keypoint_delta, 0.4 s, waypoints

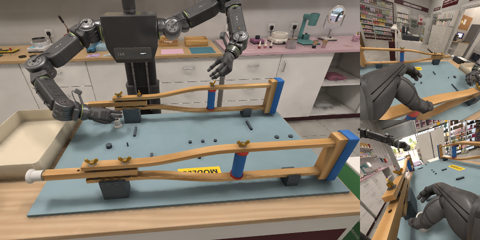R -298 464 757, 30 54 78, 93 0 -36, 46, tips 13 10 105, 20 69 105, 6 69 105, -8 34 56, -18 32 50. L 130 309 828, -76 65 -5, -8 -2 100, 61, tips 13 -2 104, 20 -76 106, 5 -76 105, -9 -34 55, -18 -32 50. Base. Camera 551, -1 55 83, 100 1 0

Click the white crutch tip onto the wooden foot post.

R500548500494499501503500499t500500500i500501500m500500500r500499499l500500500 L500500500499500504500500495t500500500i500500500m500500500r500500500l501500499 B500500500
